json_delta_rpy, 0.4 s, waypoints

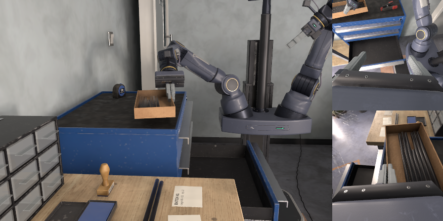R 627 -454 1031, 78 13 -62, 17 -99 0, 2. L 388 20 1209, -13 -73 -68, -97 23 -5, 110. Camera 1728 -350 1252, -97 -11 -24, -11 99 -2

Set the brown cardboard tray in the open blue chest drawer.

{"right": {"position": {"x": -21.4, "y": 143.0, "z": -0.4}, "rotation": {"roll": -0.5, "pitch": -0.5, "yaw": -7.6}, "grip": 0.00}, "left": {"position": {"x": -0.2, "y": 0.5, "z": 0.0}, "rotation": {"roll": -0.1, "pitch": -0.1, "yaw": 0.0}}}
